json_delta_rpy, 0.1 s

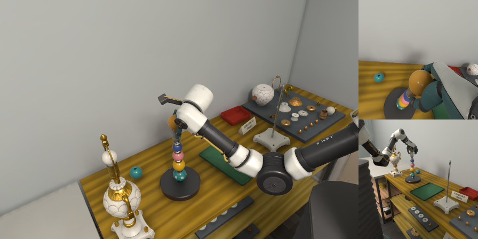R 581 -276 307, 24 13 -96, 43 -90 -1, 46, tips 15 16 124, 24 77 125, 6 77 125, -10 41 65, -21 39 59. Base. Camera 302 373 855, 31 -75 -58, -94 -34 -6

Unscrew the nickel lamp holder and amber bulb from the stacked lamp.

{"arm": {"position": {"x": 0.3, "y": 0.5, "z": 0.1}, "rotation": {"roll": 0.0, "pitch": 0.1, "yaw": -9.8}}}
